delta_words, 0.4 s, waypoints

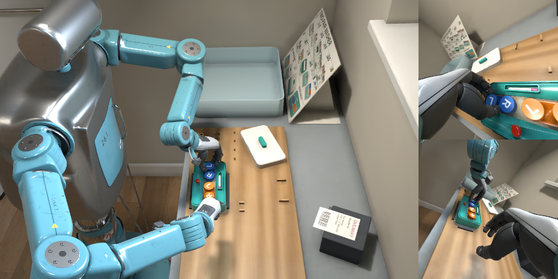R -49 937 681, 1 97 25, 46 -22 86, 33, tips 15 23 125, 24 71 125, 6 71 125. L -49 986 941, 0 100 0, -73 0 -69, 28, tips 16 -26 124, 24 -68 125, 7 -69 125. Base. Camera 1067, -3 68 73, 100 5 0

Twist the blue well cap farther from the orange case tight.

R right 0 tipaway 0 open 1t500500500i500500500m500500500 L down 1 cw 5 close 16t500494499i500504500m500502499 B500500500
